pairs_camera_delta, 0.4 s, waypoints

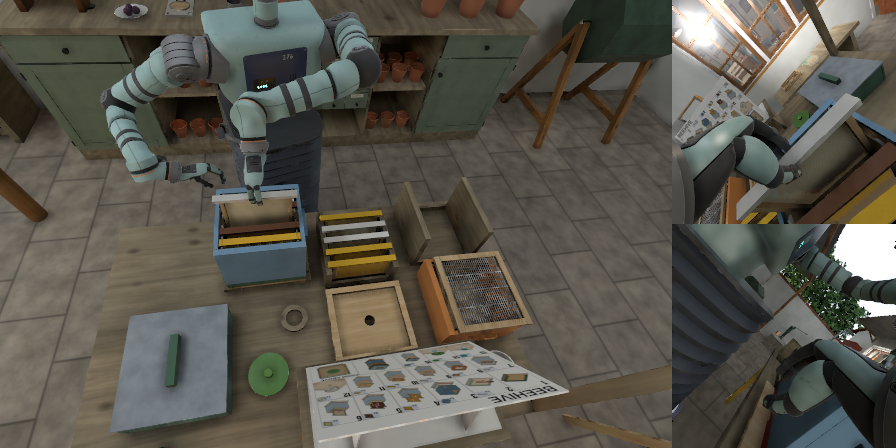R -382 -134 1049, 39 42 82, 89 -41 -21, 30, tips 12 17 105, 18 60 105, 4 60 106. L -203 -71 835, -8 56 83, -16 -82 54, 15, tips 13 -25 104, 18 -52 105, 3 -53 105. Base. Camera 985, 8 -56 -82

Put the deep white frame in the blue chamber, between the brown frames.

R: position x=+0 y=+0 z=+0 grip=+1 thumb thumb_x=+0 thumb_y=+0 thumb_z=+0 index index_x=-1 index_y=+0 index_z=+0 middle middle_x=+0 middle_y=+0 middle_z=+0 | L: position x=-6 y=+39 z=+59 rotation rx=-0.1 ry=+0.0 rz=+0.0 grip=-15 thumb thumb_x=+1 thumb_y=-16 thumb_z=-5 index index_x=-1 index_y=+9 index_z=-3 middle middle_x=+1 middle_y=+4 middle_z=-2 | base forward=+0 left=+0 turn_left=+0.0
